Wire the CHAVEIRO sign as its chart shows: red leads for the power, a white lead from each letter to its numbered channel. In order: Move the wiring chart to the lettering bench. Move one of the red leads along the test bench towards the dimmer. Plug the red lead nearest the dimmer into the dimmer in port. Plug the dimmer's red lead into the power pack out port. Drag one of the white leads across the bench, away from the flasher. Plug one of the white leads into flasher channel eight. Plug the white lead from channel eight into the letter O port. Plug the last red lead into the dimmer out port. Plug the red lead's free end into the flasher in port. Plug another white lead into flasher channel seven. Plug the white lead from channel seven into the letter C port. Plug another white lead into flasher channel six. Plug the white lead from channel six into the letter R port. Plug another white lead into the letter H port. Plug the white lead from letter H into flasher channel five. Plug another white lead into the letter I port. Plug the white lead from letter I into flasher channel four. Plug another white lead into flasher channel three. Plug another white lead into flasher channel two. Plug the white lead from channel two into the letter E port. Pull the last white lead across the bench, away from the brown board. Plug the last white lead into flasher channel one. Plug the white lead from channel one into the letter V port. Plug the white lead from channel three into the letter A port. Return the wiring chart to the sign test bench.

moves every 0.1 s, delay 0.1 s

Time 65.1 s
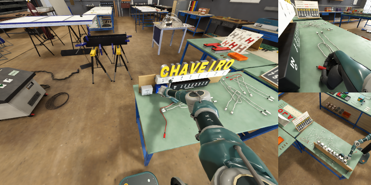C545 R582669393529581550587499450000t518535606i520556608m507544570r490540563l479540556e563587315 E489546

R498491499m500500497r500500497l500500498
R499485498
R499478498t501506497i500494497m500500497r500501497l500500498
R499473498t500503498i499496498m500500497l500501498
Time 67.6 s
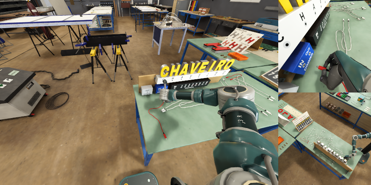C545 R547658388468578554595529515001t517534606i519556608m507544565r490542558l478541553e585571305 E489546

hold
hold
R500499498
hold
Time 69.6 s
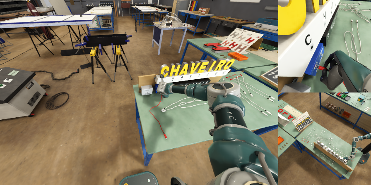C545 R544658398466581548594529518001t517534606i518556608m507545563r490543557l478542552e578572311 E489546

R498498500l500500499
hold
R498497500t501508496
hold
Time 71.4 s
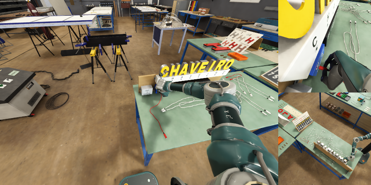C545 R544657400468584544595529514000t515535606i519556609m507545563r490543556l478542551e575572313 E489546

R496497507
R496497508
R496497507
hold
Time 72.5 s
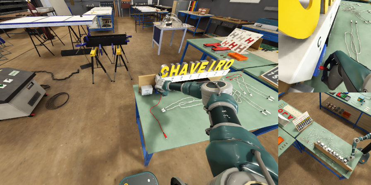C545 R543657402468584544595529514000t514536606i518556609m507545563r490543556l478542551e573572314 E489546

R498498498t505516491i504483488
R498498498t501506497i501493496
R498498498t500499500i500501500
Rt500498500
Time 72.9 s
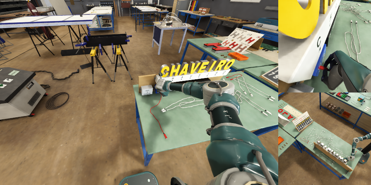C545 R544657401468584544595529514000t514536606i518557609m507545563r490543556l478542551e574572313 E489546

R498498498t500497500i500502500
Rt500497501i500502500
Rt500494501i499506499m500499502r500499501l500499501
Rt502495501i499508498m500499505r500499502
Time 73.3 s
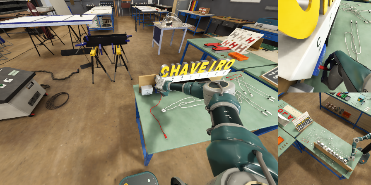C545 R543657401467584544595529515004t514533606i518559610m507545563r490543556l478542551e575572312 E489546

Rm500498507r500498506l500499504
Rt503499500i500502499m500499507r500499504l501499504
Ri500499500m499500506r500498507l501499506
R500499498m499500504r500499505
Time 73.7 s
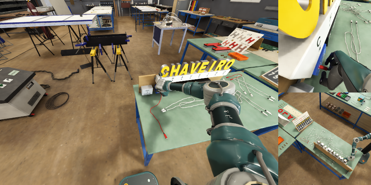C545 R543657401467584544595529515011t516529607i517567608m507543569r490541560l478540554e575572312 E489546

Rm500500503l500499504
R500499498r500500502l500500502
R500497496
R502488489
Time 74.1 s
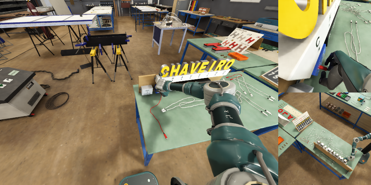C545 R544657400467584544595529515010t517529606i517566608m506543574r490540565l478539559e575571312 E489546

R504477480
R505472473e525481486
R504472468
R502473465
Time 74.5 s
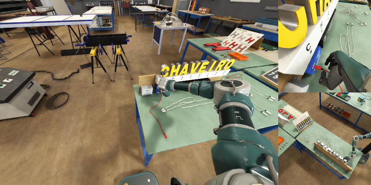C546 R545649393467583544595529515010t517529606i517565608m507543574r490540566l478539559e583566308 E489546

R502475464
R502476463
R502478462
R502481462
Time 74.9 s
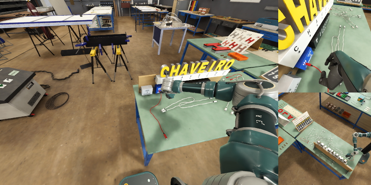C545 R546638378468583545595529514010t517529606i517565608m507543574r490540566l478539559e593561299 E489546

R502484466
R501491478
hold
hold
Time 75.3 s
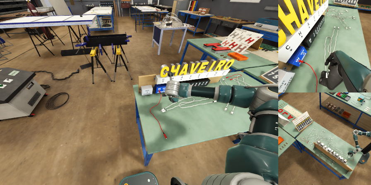C545 R547632365467583545595529515010t517529606i517565608m507543574r490540566l478539559e600559292 E489546

hold
hold
R500500498500501501500
R501503497499505503500
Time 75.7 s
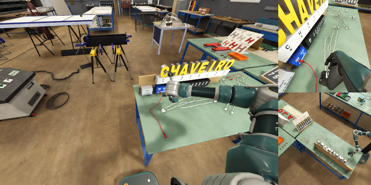C545 R547632365467584544595529514010t517529606i517565608m507543574r490540566l478539559e600559292 E489546

R502508496498510505500e499499502
R503512494496515507500
R504515492495520509500
R505519488493526510500
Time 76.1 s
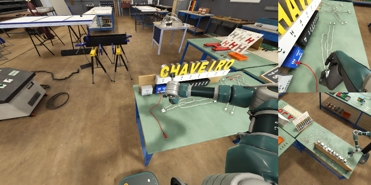C545 R548635364468583546593536500010t517529606i517565608m507543574r490540566l478539559e599559292 E489546

R505522486492531510500
R505524483491536510500e494506507
R504526479490540510500e494508506
R503525476489543509500e494508506
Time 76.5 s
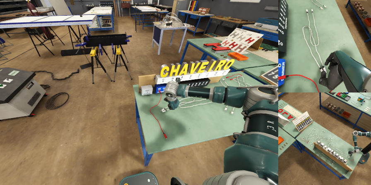C545 R551645359477583550576548456010t517529606i517565608m507543574r490540566l478539559e597562295 E489546

R502525472488546507500
R499523470487549504500
R495521468485549501500
R492518468483549499500
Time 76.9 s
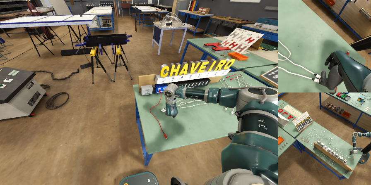C545 R553656347500590543524542412010t517529606i517565608m507543574r490540566l478539559e595566297 E489546

R489514468482548497500
R486510469481546496500
R484507471481543494500
R483504475481539493500
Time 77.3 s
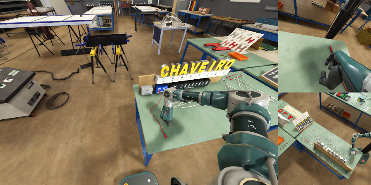C545 R549663332523597509458518411010t517529606i517565608m507543574r490540566l478539559e592573299 E489546

R482501479481535493500
R482499482482530493500
R484498486484525494500
R486497489486521495500
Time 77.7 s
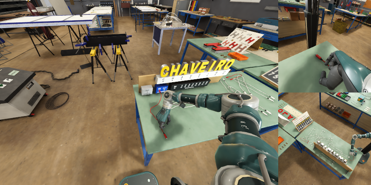C545 R541664322526591467419503442010t517529606i517565608m507543574r490540566l478539559e589578300 E489546

R489497492489516496500
R492498495492511497500
R495499497496506498500
hold
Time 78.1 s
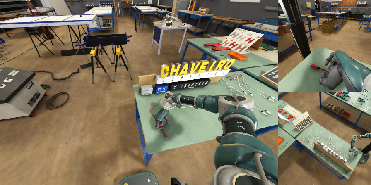C545 R536663318520582446407500464010t517529606i517565608m507543574r490540566l478539559e588580300 E489546

hold
R500499499500500500500
hold
R500499497
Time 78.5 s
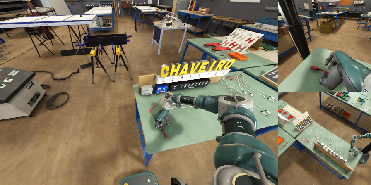C545 R536662318520581445406500466010t517529606i517565608m507543574r490540566l478539559e588580300 E489546

R501500490
R502501483
R503503480
R503506481
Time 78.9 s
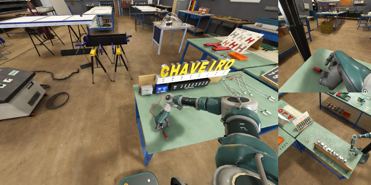C545 R537663313520581445406500466010t517529606i517565608m507543574r490540566l478539559e590580298 E489546

R501510485500501500500
R501513491
R500513495
R499511497
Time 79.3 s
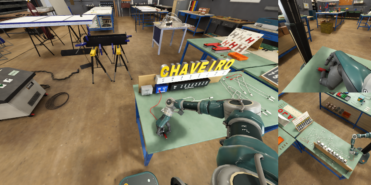C545 R538668308519581445406500467010t517529606i517565608m507543574r490540566l478539559e592581296 E489546

R499506499
R500502499
hold
Rl500499501
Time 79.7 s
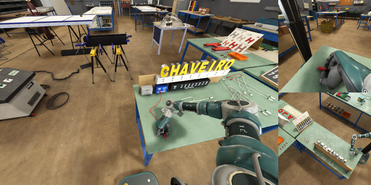C545 R538670308519581445406500467010t517529606i517565608m507543574r490540566l479539559e592582296 E489546

Rt500501500i500499500
Rt500505500i501495500
hold
Ri500495500
Ri500495500
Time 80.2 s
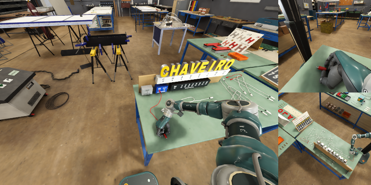C545 R538670308519581445406500467005t517532607i518562608m507543574r490540566l479539560e592582296 E489546

Rt500501500i500495500
Rt500501500i501495500
Rt500499500i500499500
Rt501503498i501496498m500500499r500500499l500501499
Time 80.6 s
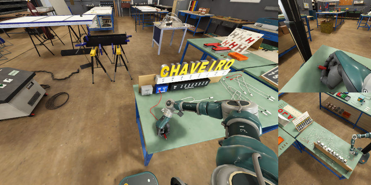C545 R538670308519581445406500467001t517534607i518557608m507543574r490540566l479539560e592582296 E489546

Rt501506497i501493496m500500497r500500497l501500497
Rt501508496i502492495
R500501499m500500497r500500497l501501497
Rt501508497i502492496m500500497r500500497l501500497
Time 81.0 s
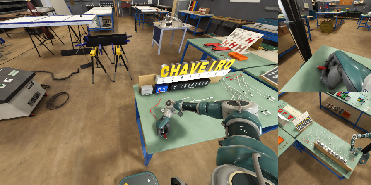C545 R538670308519581445406500467000t518534606i519556608m507543572r490540564l479539558e592582296 E489546

R500498499i501492496m500500497
R500494499m500500497r500500497l500500498
R499489499m500500497r500500497l500500498
R499485499t500505498i500495497m500500497l500500498
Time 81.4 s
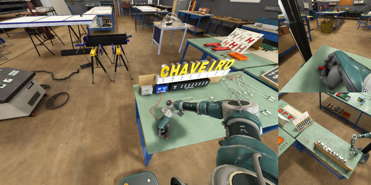C545 R538669308519581445406500467000t518535607i520556608m507543568r490540561l479539555e592582296 E489546

R499479498t500503498i500496497m500500497r500501498l500501498
R499474498m500501498
R499480499
R499491499i500496498m500501500r499502500l500501500
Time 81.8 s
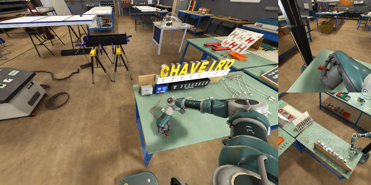C545 R538661308519581445406500467000t517534606i519556608m507543565r490541558l479540552e595578294 E489546

hold
hold
R498494501500495499500
R497490504500489499500
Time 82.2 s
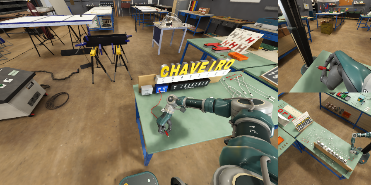C545 R538658308519581445406500467001t517534606i519556608m507544565r490542558l478541553e595577294 E489546

R496490506500486499500
R496493507501484498500e483497517
R496494508501482498500
R496495509501482498500
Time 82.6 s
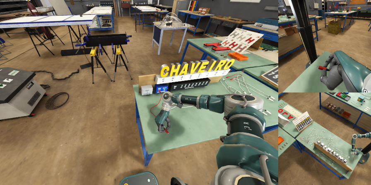C545 R537655311531581450414502449001t517534606i519556608m507544565r490542558l478541553e590576300 E489546

R496497509501482499500
R496497510501482499500
R495497510502481498500
R495498510502481498500
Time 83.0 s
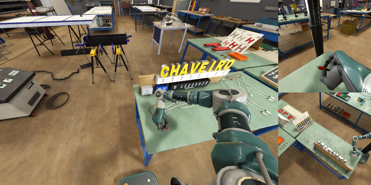C545 R536654316545581461431504428001t517534606i519556608m507544565r490542558l478541553e582576307 E489546

R495498510502482499500
R495498511502482499500
R495499511502482499500
R495500511501482499500
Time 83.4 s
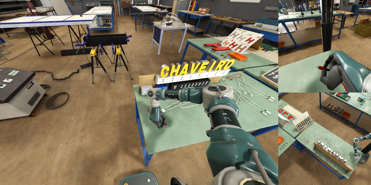C545 R535653321555581478453508412001t517534606i519556608m507544565r490542558l478541553e574576312 E489546

R495500512502482499500
R495499512502482500500
R495499511502482500500
R495500511502482500500
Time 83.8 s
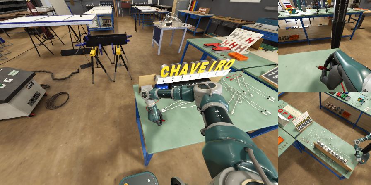C545 R534653328559580495478510403001t517534606i519556608m507544565r490542558l478541553e567575316 E489546

R495500512502481500500
R495500513502481500500
R495500512502482500500
R495500512502482500500
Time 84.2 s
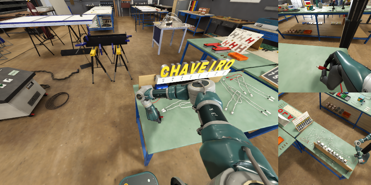C545 R532653334558580514506512401001t517534606i519556608m507544565r490542558l478541553e561574318 E489546

R496501513502482500500e490493504
R496501513502482501500
R495500513502482501500
R495501513502482501500
